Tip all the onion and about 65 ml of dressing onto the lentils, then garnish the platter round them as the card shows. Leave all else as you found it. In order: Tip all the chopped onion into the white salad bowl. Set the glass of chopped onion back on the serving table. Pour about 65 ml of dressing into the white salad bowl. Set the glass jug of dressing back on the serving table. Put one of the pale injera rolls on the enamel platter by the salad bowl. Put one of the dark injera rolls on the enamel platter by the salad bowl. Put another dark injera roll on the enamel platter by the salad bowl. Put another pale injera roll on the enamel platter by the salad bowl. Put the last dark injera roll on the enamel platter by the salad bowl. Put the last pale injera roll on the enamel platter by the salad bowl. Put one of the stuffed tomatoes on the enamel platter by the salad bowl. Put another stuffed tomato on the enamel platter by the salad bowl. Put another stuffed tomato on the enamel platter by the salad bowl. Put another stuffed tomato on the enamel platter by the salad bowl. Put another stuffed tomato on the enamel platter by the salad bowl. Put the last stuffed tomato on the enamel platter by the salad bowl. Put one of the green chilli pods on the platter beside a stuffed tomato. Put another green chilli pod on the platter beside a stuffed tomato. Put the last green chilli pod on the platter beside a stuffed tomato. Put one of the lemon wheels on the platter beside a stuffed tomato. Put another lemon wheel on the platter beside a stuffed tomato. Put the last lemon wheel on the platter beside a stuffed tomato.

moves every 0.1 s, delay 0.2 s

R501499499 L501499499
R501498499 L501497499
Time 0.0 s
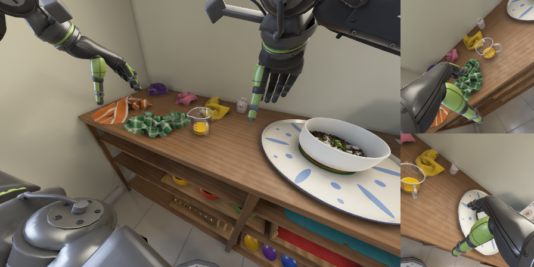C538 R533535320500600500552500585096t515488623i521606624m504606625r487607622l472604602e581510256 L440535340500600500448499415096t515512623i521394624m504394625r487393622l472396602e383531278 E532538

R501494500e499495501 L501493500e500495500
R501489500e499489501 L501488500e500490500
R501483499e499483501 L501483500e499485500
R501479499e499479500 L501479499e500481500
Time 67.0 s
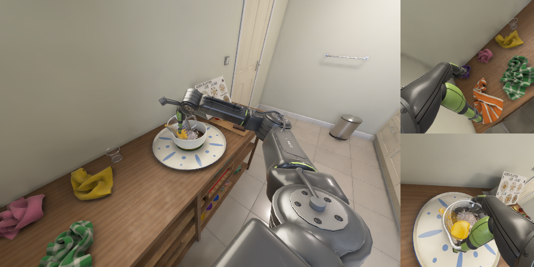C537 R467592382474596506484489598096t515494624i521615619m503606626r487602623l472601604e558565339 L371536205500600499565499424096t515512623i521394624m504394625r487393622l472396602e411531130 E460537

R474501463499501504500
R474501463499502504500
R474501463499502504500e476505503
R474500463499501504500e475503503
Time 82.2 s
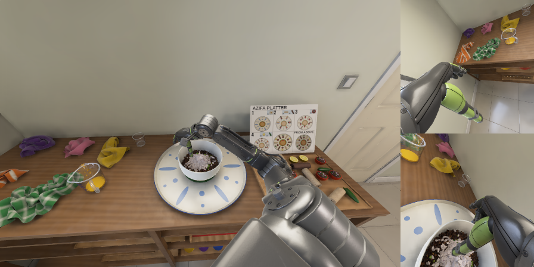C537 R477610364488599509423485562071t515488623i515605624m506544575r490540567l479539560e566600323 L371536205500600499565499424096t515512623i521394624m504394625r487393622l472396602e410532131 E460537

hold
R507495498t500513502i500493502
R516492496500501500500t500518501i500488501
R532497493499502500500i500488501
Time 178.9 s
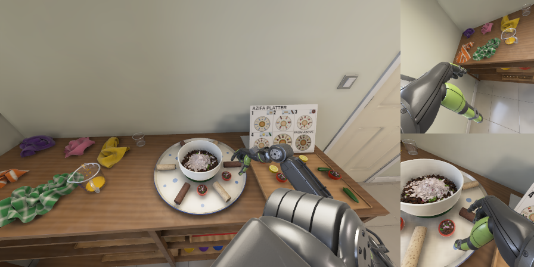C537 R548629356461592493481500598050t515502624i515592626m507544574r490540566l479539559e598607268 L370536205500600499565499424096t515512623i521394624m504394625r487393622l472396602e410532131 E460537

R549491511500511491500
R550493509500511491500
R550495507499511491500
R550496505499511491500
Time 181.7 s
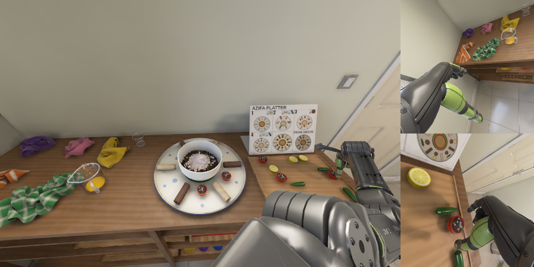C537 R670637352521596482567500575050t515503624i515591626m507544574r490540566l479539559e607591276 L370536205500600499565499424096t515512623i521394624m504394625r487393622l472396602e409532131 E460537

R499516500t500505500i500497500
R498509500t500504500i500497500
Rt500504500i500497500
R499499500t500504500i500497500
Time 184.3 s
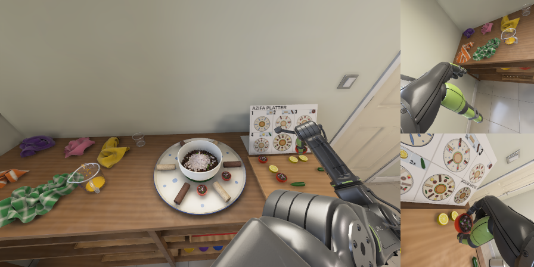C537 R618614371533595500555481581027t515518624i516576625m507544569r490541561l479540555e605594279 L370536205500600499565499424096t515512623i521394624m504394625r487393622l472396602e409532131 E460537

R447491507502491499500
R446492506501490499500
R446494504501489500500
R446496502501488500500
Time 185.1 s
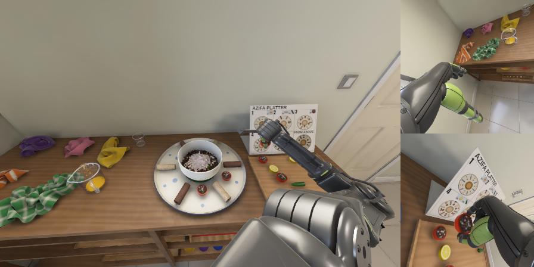C537 R579610375534593512531477592027t515518624i516576625m507544569r490541561l479540555e604590290 L370536205500600499565499424096t515512623i521394624m504394625r487393622l472396602e410532131 E460537

hold
hold
hold
hold
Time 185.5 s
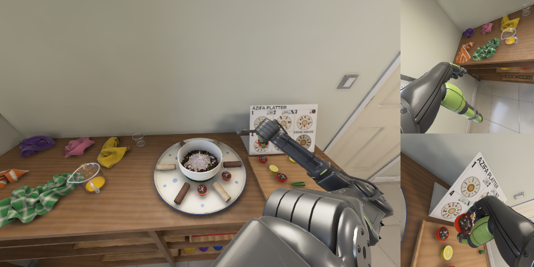C537 R579610375533594512530477593027t515518624i516576625m507544569r490541561l479540555e604590290 L370536205500600499565499424096t515512623i521394624m504394625r487393622l472396602e410532131 E460537

hold
Re495509500
Re491516500
R497500500e490516501
R479500499500495500500e492507507
R458499498500490499500
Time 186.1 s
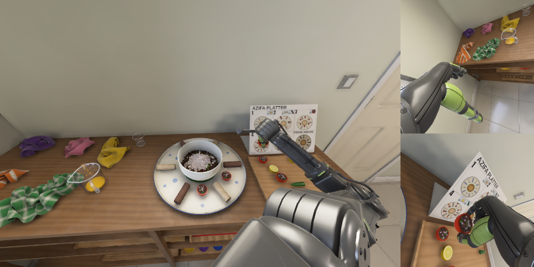C537 R579610375532594512531477593027t515518624i516576625m507544569r490541561l479540555e601595290 L370536205500600499565499424096t515512623i521394624m504394625r487393622l472396602e410532131 E460537

R447498498500487499500
R445499498500486500500
R445500497500486500500
R446500496499485500500e494482527
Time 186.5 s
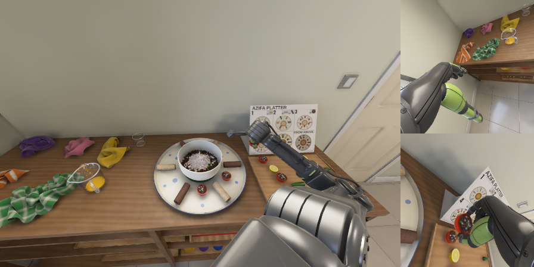C537 R561610375531593517516477596027t515518624i516576625m507544569r490541561l479540555e598593298 L370536205500600499565499424096t515512623i521394624m504394625r487393622l472396602e410532131 E460537

R447499495499484500500e493478528
R447499494499484500500
R448500492499483500500
R449500490498482500500
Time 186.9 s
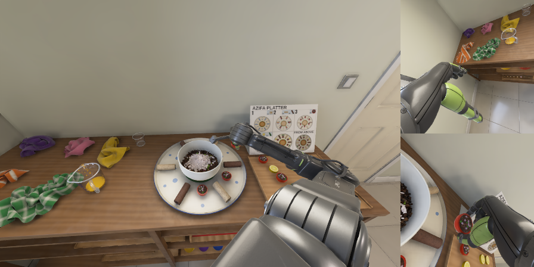C537 R538610373528593523494478597027t515518624i516576625m507544569r490541561l479540555e595584310 L370536205500600499565499424096t515512623i521394624m504394625r487393622l472396602e410532131 E460537

R451500489497481499500
R454500488498481499500
R457501487498481499500
R460500486497481499500
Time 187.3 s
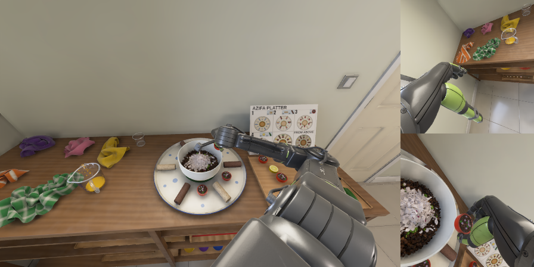C537 R517610369524593527468481593027t515518624i516576625m507544569r490541561l479540555e586586318 L371536205500600499565499424096t515512623i521394624m504394625r487393622l472396602e410532131 E460537

R463500486497481499500
R465500485498481499500
R467501485498482498500
R468501484497482498500e479511506
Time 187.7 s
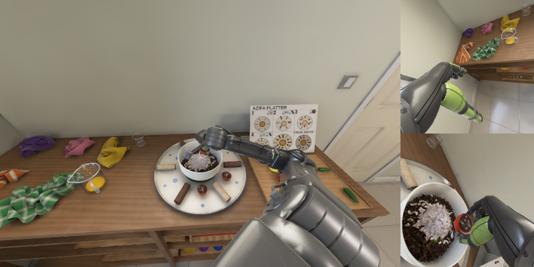C537 R498611362517594530441485579027t515518624i516576625m507544569r490541561l479540555e577592322 L371536205500600499565499424096t515512623i521394624m504394625r487393622l472396602e410532131 E460537

R469500484497482498500e479512505
R470500484497482498500
R471500484497482498500
R471501484497482498500
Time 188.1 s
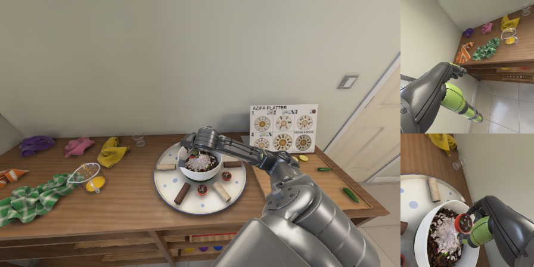C537 R486611356513594530423490563027t515518624i516576625m507544569r490541561l479540555e567597325 L371536205500600499565499424096t515512623i521394624m504394625r487393622l472396602e410532131 E460537

R471503484497482498500
R471506484497481498500
R474516486497482498500
R478527489497484499500
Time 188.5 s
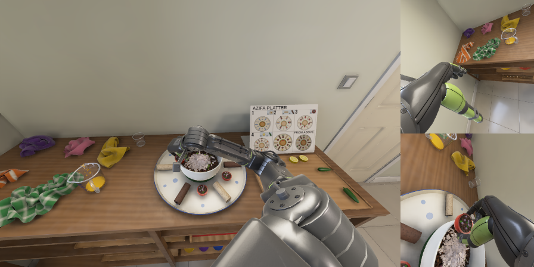C537 R471613348508595529407497537027t515518624i516576625m507544569r490541561l479540555e558599327 L371536205500600499565499424096t515512623i521394624m504394625r487393622l472396602e410532131 E460537

R489539494498489499500
R500547500499494500500
R506546503
R507540503
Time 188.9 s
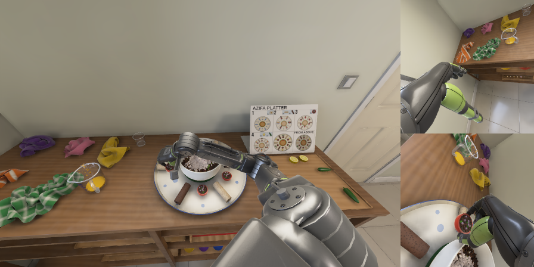C537 R465629345506596527402500521027t515518624i516576625m507544569r490541561l479540555e558604323 L371536205500600499565499424096t515512623i521394624m504394625r487393622l472396602e410532131 E460537

R505530502
R503521501
R501511500
hold
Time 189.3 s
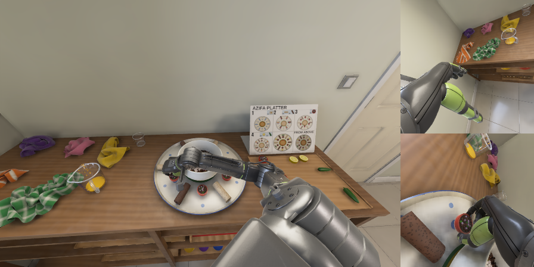C537 R466642346505596527402499521027t515518624i516576625m507544569r490541561l479540555e562607319 L371536205500600499565499424096t515512623i521394624m504394625r487393622l472396602e410532131 E460537

hold
hold
hold
hold
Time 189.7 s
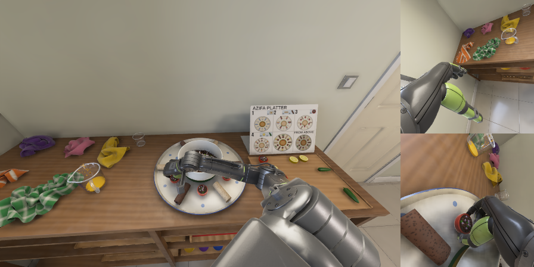C537 R466644346505596527402499521027t515518624i516576625m507544569r490541561l479540555e562607319 L371536205500600499565499424096t515512623i521394624m504394625r487393622l472396602e410532131 E460537

R502499500
hold
hold
hold
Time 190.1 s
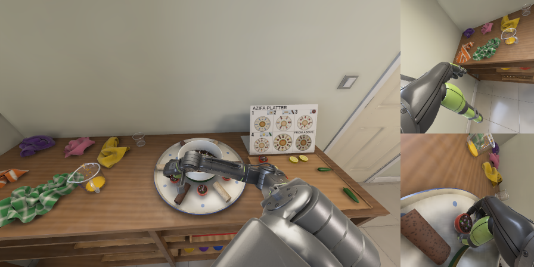C537 R467644346505596527402499521027t515518624i516576625m507544569r490541561l479540555e562607319 L371536205500600499565499424096t515512623i521394624m504394625r487393622l472396602e410532131 E460537

Rt500503500i500497500
Rt500501500i500499500
Rt500498500i500502500
Rt500496500i500504500
Rt500490500i500509500m500500501r500500501l500500501
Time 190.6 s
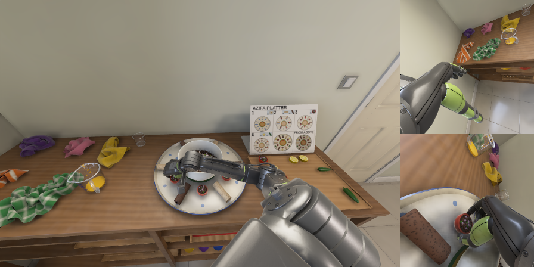C537 R467644346505596527402499521028t515517625i515577625m507544569r490541561l479540555e562607319 L371536205500600499565499424096t515512623i521394624m504394625r487393622l472396602e410532131 E460537

Rt500486500i500514500m500500503r500500502l500500502
Ri500511500m500500504l500499503
Rt500494500m500500504r500500502
Rr500500502
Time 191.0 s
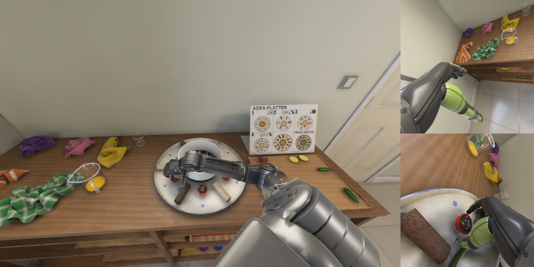C537 R467644346505596527402499521048t515504625i515590626m507544572r490541563l479540557e562607319 L371536205500600499565499424096t515512623i521394624m504394625r487393622l472396602e410532131 E460537

Rl500500501
R501495500r500500502
R501485499
R499472499
R496461497
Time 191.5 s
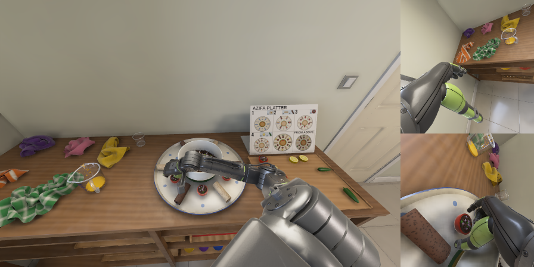C537 R467642346505596527402499521050t515502625i515591626m507544574r491541566l478539559e562606319 L371536205500600499565499424096t515512623i521394624m504394625r487393622l472396602e410532131 E460537

R495452497
R498448499500502500500
R507452506499505500500
R522463517498510500500
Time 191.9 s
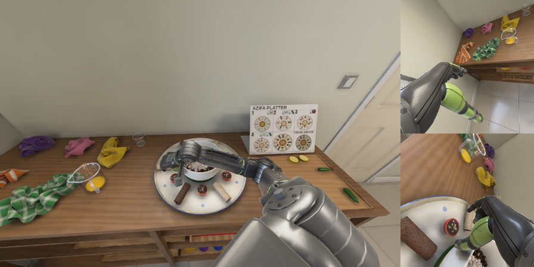C537 R465625345505596528402499521050t515502625i515591626m507544574r491541566l478539559e557602325 L371536205500600499565499424096t515512623i521394624m504394625r487393622l472396602e410532131 E460537

R535476526498514501500
R541487531498516501500
R544495532497516501500
R545497530497517502500
